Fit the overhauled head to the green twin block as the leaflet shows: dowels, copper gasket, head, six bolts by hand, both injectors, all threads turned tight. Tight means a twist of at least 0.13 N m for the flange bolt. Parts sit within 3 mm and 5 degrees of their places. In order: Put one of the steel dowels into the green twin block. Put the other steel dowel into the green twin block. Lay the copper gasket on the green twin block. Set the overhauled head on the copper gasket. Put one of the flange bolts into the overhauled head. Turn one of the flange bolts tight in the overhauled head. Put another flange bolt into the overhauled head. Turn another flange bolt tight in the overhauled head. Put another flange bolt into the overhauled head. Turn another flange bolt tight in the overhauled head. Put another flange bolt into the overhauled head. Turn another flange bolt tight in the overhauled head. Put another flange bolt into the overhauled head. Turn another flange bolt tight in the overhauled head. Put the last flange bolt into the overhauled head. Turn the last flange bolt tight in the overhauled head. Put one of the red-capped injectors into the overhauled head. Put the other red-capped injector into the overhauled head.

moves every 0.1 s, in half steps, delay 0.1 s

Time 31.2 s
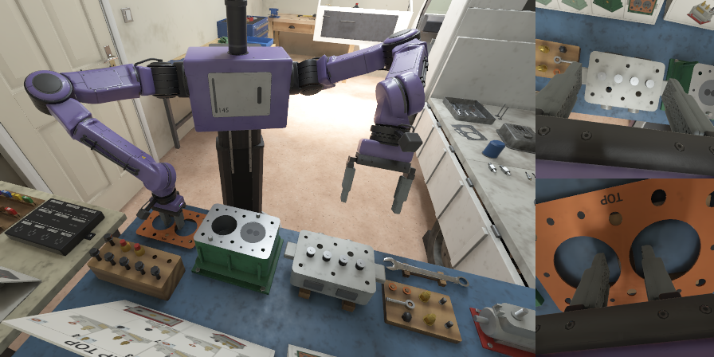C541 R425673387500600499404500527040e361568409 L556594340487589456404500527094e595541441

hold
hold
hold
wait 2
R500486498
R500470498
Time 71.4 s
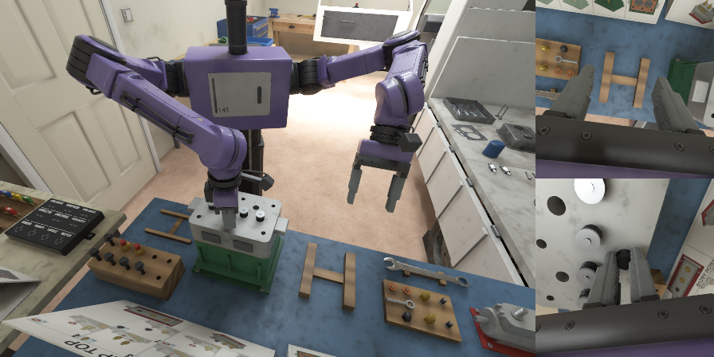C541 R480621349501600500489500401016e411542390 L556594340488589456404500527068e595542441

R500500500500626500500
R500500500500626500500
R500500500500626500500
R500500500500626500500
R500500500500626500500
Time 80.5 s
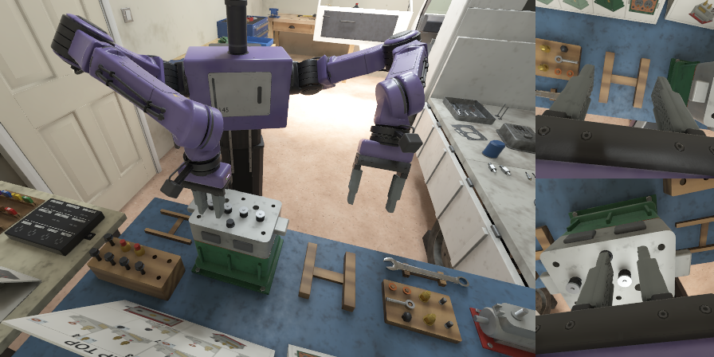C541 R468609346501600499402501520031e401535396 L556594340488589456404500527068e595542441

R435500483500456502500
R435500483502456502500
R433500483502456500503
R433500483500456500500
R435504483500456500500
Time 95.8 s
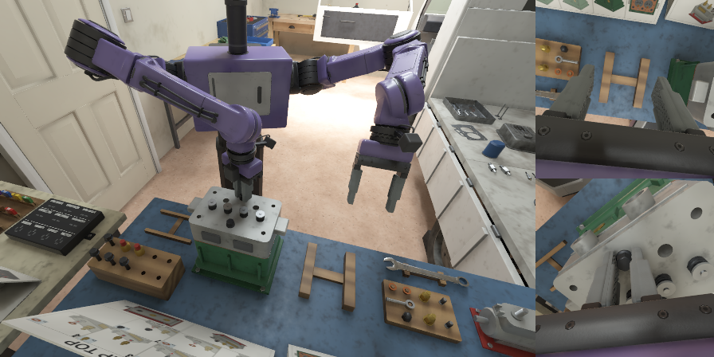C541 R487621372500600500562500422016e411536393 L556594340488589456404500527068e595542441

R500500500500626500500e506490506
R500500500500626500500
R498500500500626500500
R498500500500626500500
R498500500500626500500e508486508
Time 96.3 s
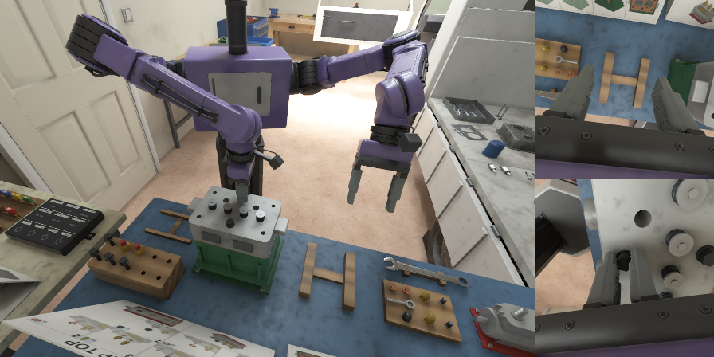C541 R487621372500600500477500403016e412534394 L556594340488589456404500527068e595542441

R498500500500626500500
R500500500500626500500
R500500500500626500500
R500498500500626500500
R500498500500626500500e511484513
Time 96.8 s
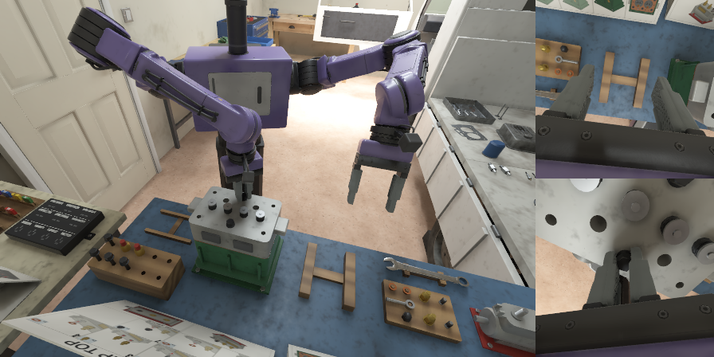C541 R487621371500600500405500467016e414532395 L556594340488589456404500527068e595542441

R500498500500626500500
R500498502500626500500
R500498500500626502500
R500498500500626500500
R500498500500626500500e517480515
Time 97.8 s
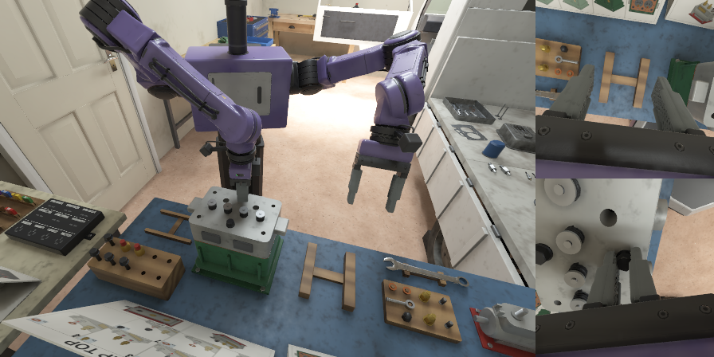C541 R487621372500600500520500598016e421524402 L556594340488589456404500527068e595542441

R500498500500532500510
R500498500500464500500e498502498
R498500500500414500500
R500500500500384500500
R500500500500376500500
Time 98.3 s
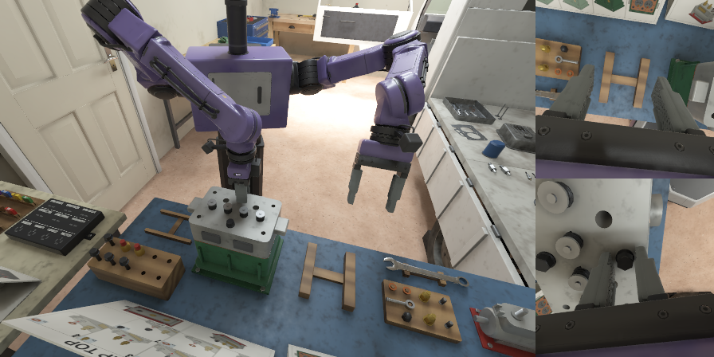C541 R487621372500600500503500600026e421524402 L556594340488589456404500527068e595542441

R500500500500374502500
R500500500500374502500
R500500500500374500500e488514489
R500500500500374500500
R500500502500374500500
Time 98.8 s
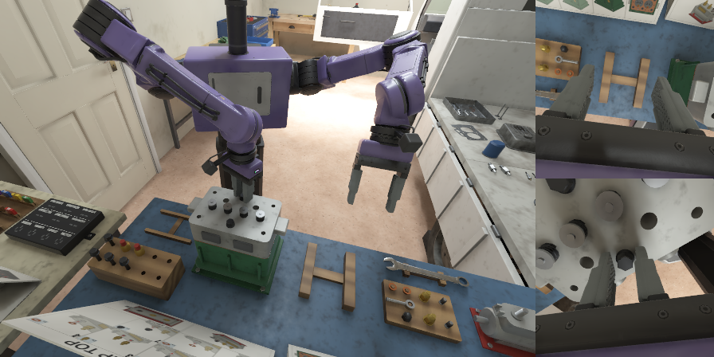C541 R487621371500600500412500548026e416529398 L556594340488589456404500527068e595542441

R500500502500374500500
R498500500500374500500
R500500500500374500500
R500500500500374500500e492510494
R500500500500374500500
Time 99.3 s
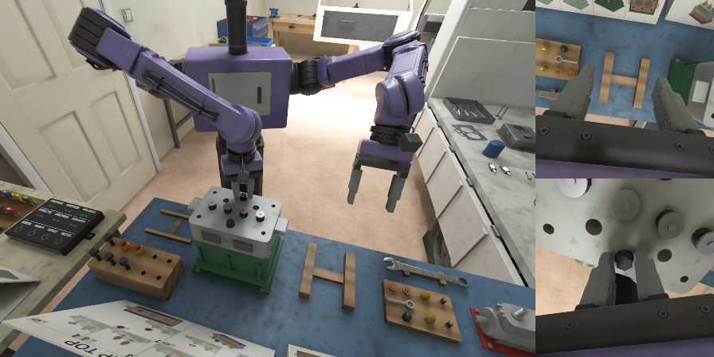C541 R487621372500600500413500451026e414532395 L556594340488589456404500527068e595542441

R500500500500374500500
R500500500500374500500
R500500500500374500500
R500500500500374500500
R498500502502374500500e496506496
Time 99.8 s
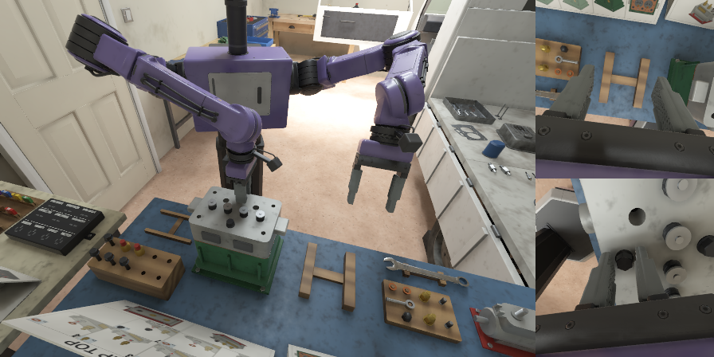C541 R487621371500600499495499400026e412535394 L556594340488589456404500527068e595542441

R500500502502374500500
R500498500500374500500
R500500500500374500500
R500500500500374500500
R500500500500374500500
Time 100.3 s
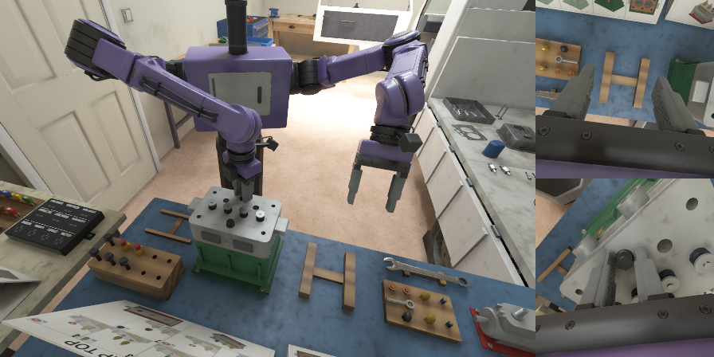C541 R487621372500600500582500442026e411537393 L556594340488589456404500527068e595542441

R500500500500374500500
R500500500500382500500
R500500500500418500500e502498500
hold
hold
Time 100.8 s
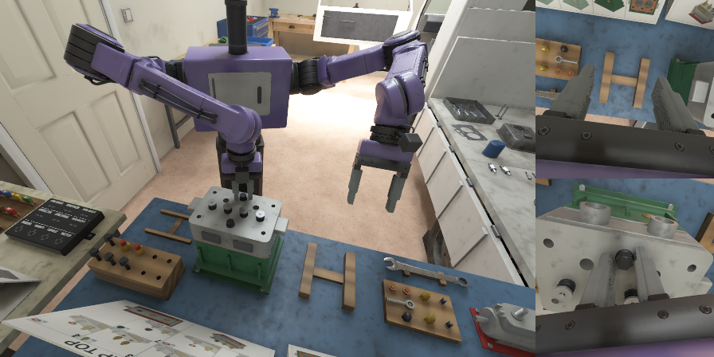C541 R487621371500600500599500513026e410538392 L556594340488589456404500527068e595542441

hold
R500500500500544500474
R500502500500590500500
R500502500500620500500
R500502502500626500500
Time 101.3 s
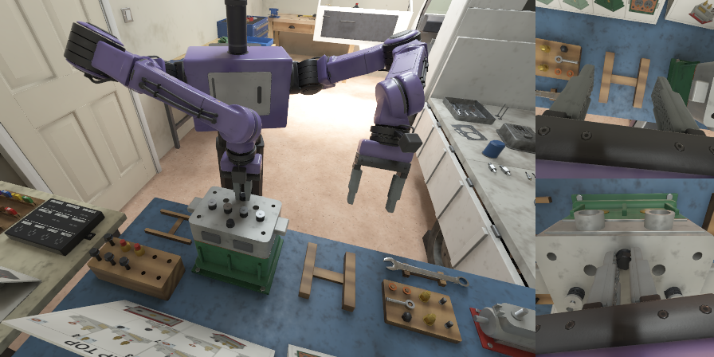C541 R487621371500600500596500471016e411537392 L556594340488589456404500527068e595542441

R500502502500626500500
R500502500500626500500e506490506
R500502500500626500500
R500502500500626500500
R500502500500626500500
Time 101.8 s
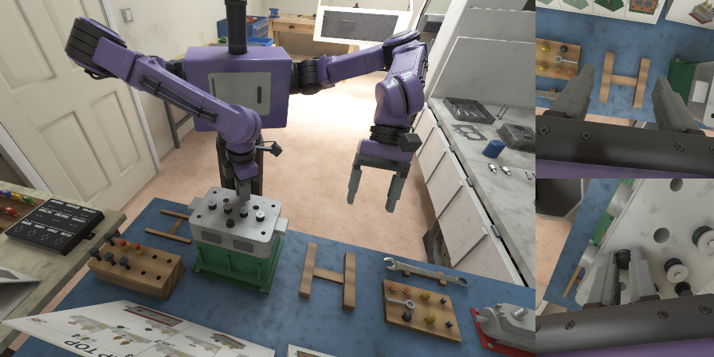C541 R487621372500600500527500404016e412535393 L556594340488589456404500527068e595542441

R500502500500626500500
R500502500500626500500
R500502500500626500500e508488508
R500502500500626500500
R500502500500626500500
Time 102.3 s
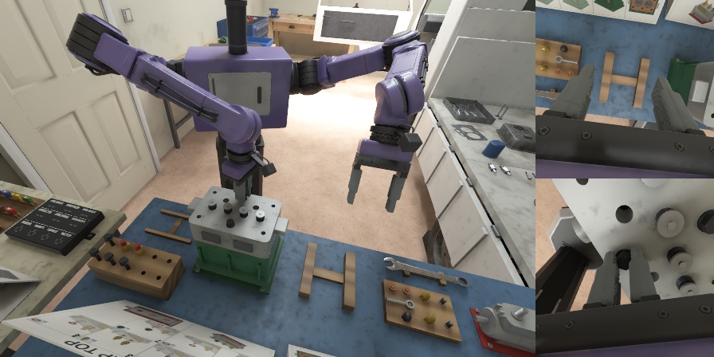C541 R487621372500600500433500426016e413533395 L556594340488589456404500527068e595542441

R500502500500626500500
R500502500500626500500
R500500500500626500500e512484511
R500500500500626500500
R500500500500626500500
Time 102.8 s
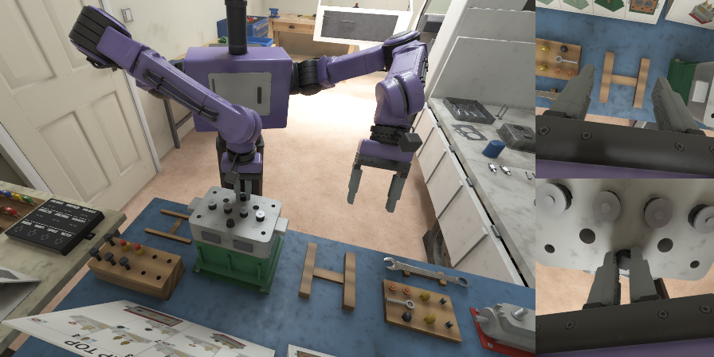C541 R487621372500600500401500517016e415530397 L556594340488589456404500527068e595542441

R500500500500626500500
R500500500500626500500
R498500500500626500500e517480515
R498500500500626500500
R498500500500628500500
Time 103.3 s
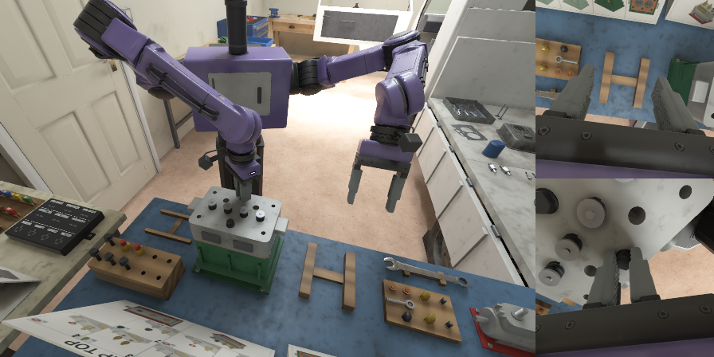C541 R487621372500600500462500592016e418527399 L556594340488589456404500527068e595542441

R498500500500626502500
R498500500500620502500
R498500500500582502500
R498500500500532500510
R498500500500464500500
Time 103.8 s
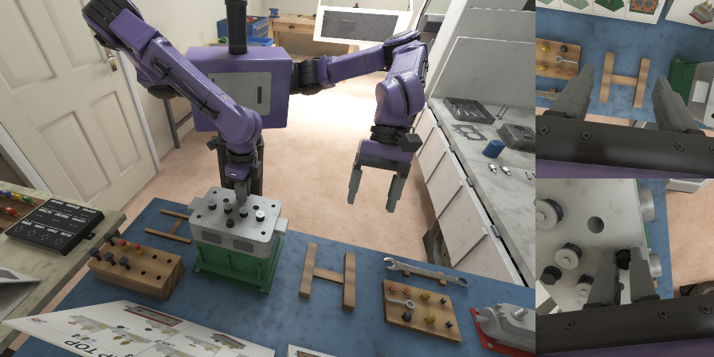C541 R487621372500600500536500593016e421524402 L556594340488589456404500527068e595542441

R498500500500412500500
R500500500500384500500e487514487
R500500500500376500500
R502500500500374500500
R500500500500374500500
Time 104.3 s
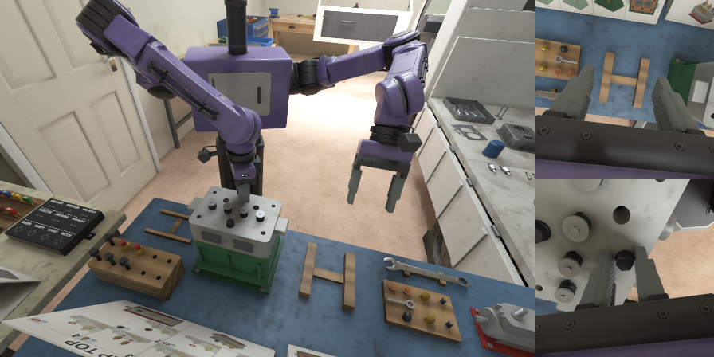C541 R487621371500600500455500589026e417527399 L556594340488589456404500527068e595542441

R500500500500374500500
R498500500500374500500
R500500502500374500500e492510492
R500500502500374500500
R502500500498374500500
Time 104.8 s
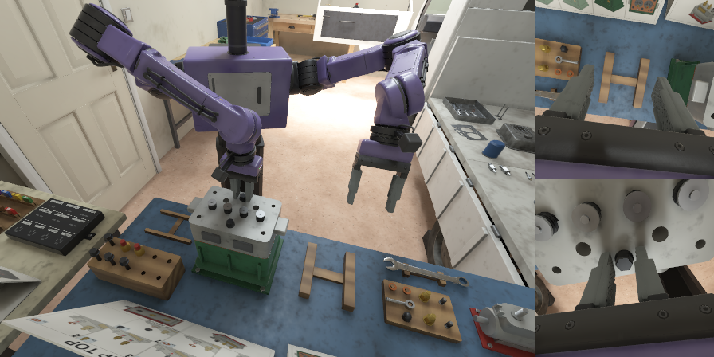C541 R487621372500600500400500509026e415531396 L556594340488589456404500527068e595542441

R500500500500374500500
R498500500500374500500
R500500500500374500500
R500500500500374500500
R500498500500374500500e496508496
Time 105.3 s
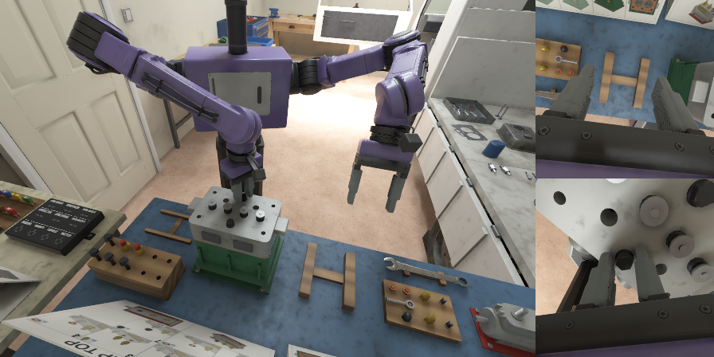C541 R487621372500600500439500421026e413534394 L556594340488589456404500527068e595542441

R500498500500374500500
R500500500500374500500
R500500500500374500500
R500500500500374500500
R500500500500374500500
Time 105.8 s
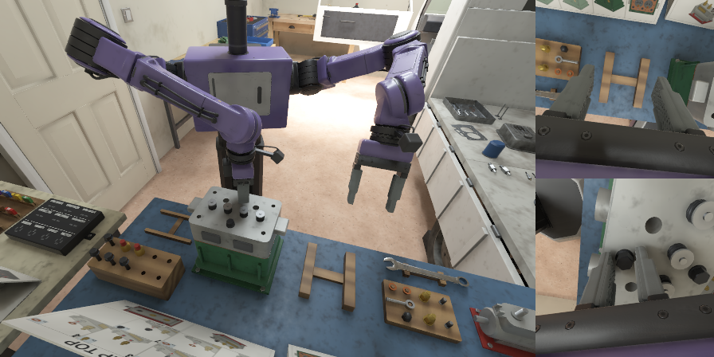C541 R487621371500600500534500406026e411536393 L556594340488589456404500527068e595542441

R500500502500374500500e498504498
R500500502502374500500
R500500500500374500500
R500500500500374500500
R500500500500382500500
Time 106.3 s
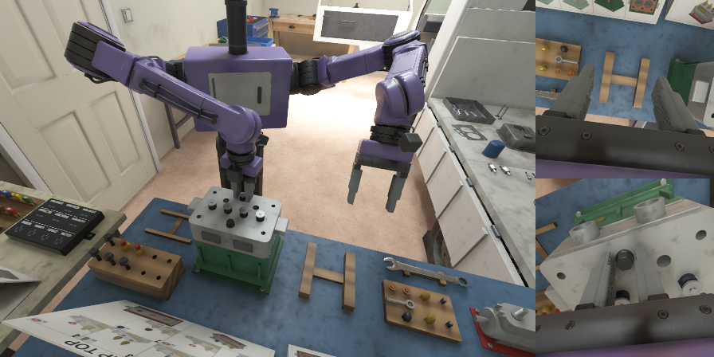C541 R487621372500600500598500479026e410538392 L556594340488589456404500527068e595542441

R500500500500418500500
hold
hold
hold
R498500500500544502474
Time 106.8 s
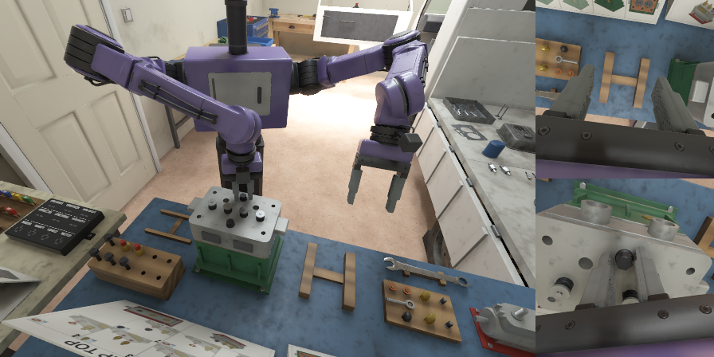C541 R487621372500600500599499515026e410538392 L556594340488589456404500527068e595542441

R498502500500586500500e506492504
R500502500500616500500
R500502500500622500500
R500502500500624500500
R500502500500622500500
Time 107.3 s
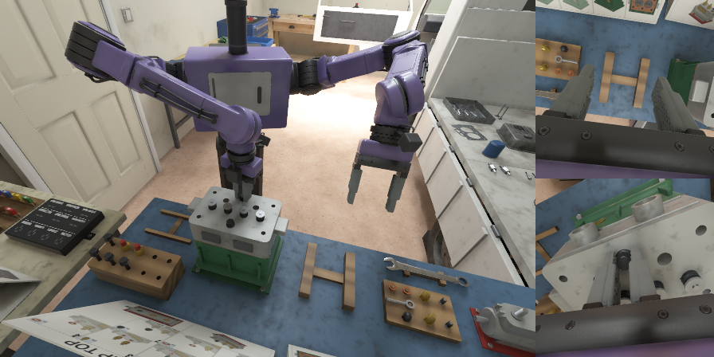C541 R487621372500600500578500438016e411537393 L556594340488589456404500527068e595542441

R500502500500622500500
R500502500500622500500e506490504
R500502500500622500500
R500502500500622500500
R500502500500622500500
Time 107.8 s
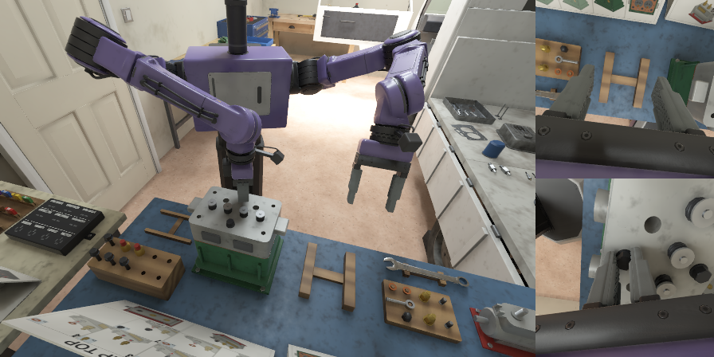C541 R487621372500600500492500400016e412535393 L556594340488589456404500527068e595542441

R500502500500622500500
R500500500500622500500e508488508
R500500500500622500500
R500500500500622500500
R500500500500622500500
